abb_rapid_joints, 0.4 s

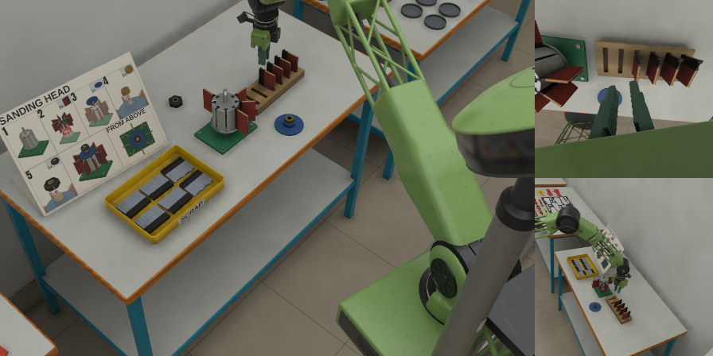R joints 9 61 74 0 45 133, 1032 -161 152, 0 0 -100, 60 -80 0, 20. Torso joints 816. Base. Camera -320 775 1506, 53 -38 -76, -56 -83 3
MoveAbsJ [9.5,61.4,73.6,0.2,45.4,133.5], vmax, fine, tool0;
g_MoveTo 20.0;
Set_torso [815.6];
Set_base [0.0,0.0,0.0];

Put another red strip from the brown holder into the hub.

MoveAbsJ [10.9,64.9,70.5,-0.2,44.5,151.0], vmax, fine, tool0;
Set_base [0.1,-0.2,0.0];
